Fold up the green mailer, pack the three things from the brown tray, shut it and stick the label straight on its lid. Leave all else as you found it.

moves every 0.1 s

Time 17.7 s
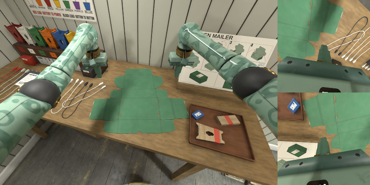C549 R551609373500600500400500499000e576556306 L449609373500600500400500499000e431565304 E500549

R500520500e505524503 L500521499e497528502
R500520499e505524503 L500521499e497528502
R500521499e505524503 L500521499e497527502
R500522499e504525503 L500521500e497526502
R500521499e504524503 L500520500e496526502
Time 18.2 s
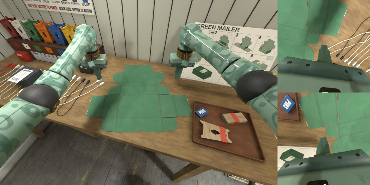C549 R551609370500600500400500499000e579558304 L449609370500600499400500499000e430568302 E500549

R500520499e505523503 L500520500e496526502
R501520500e505523503 L500520499e496526502
R500519499e505522504 L500520499e495525503
R500519499e506522504 L500519499e495525503
R500519499e506522504 L500519500e494525503
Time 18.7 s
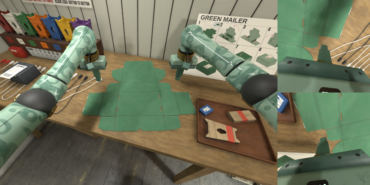C549 R551609367500600500400500499000e582559302 L449609366500600500400500499000e427570299 E500549

R500520499e506522504 L500519500e493524503
R500518499e506521504 L500517500e492523504
R500514499e507519505 L500514499e490521505
R501510500e506515504 L500511499e490516504
R500507499e504509503 L500508499e491508503
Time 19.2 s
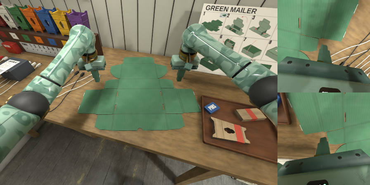C549 R551606363500600500400500499000e586559300 L449606362500600500400500499000e423571297 E500549

R500504499e502503501 L500504499500500500500e493502501
Le495499500
hold
hold
R503514507 L502512505
